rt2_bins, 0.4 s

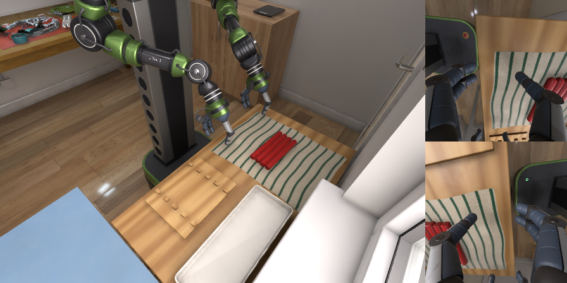R 349 -126 42, 10 -1 -100, -100 2 -10, 67, tips 0 -43 146, 12 42 147, -12 41 147. L 344 103 42, 9 0 -100, 100 -1 9, 68, tips 0 43 145, 12 -42 146, -12 -42 146. Base. Camera 733 -570 626, -47 51 -72, 72 69 2

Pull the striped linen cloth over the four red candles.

0 127 126 107 128 120 127 117 128 127 128 128 128 128 128 128 128 124 126 108 127 119 128 117 128 128 128 128 128 128 128 128 128 128 128 128
